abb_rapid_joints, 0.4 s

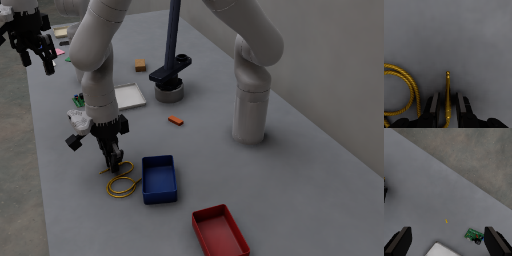R joints 31 13 -2 105 0 61 147, 374 -129 1036, 0 0 -100, 0 -100 0, 85. L joints 21 41 -22 115 30 30 -42, 382 95 825, 0 0 -100, -38 -93 0, 20. Camera 845 650 1430, -68 -45 -59, -55 84 -1
T_ROB_R: MoveAbsJ [31.1,13.4,-1.6,105.2,0.4,61.4,147.2], vmax, fine, tool0;
T_ROB_R: g_MoveTo 85.3;
T_ROB_L: MoveAbsJ [20.5,40.9,-22.1,115.0,29.9,29.6,-41.9], vmax, fine, tool0;
T_ROB_L: g_MoveTo 20.4;

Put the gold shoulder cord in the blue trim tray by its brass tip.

T_ROB_L: MoveAbsJ [19.9,41.1,-23.1,115.0,31.0,29.9,-42.9], vmax, fine, tool0;
T_ROB_L: g_MoveTo 0.5;
